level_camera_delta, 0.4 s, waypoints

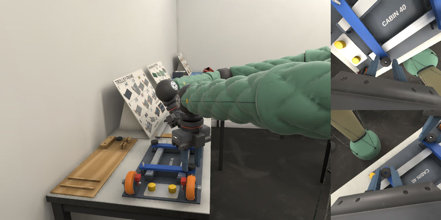R 93 354 784, 45 83 -32, -59 0 -81, 26. L 68 368 625, 0 100 0, 86 0 50, 36. Base. Camera 1218, -1 29 96, 100 3 0

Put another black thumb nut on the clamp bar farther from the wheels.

R501508500502500502474 L500471500499500500500 B500500500
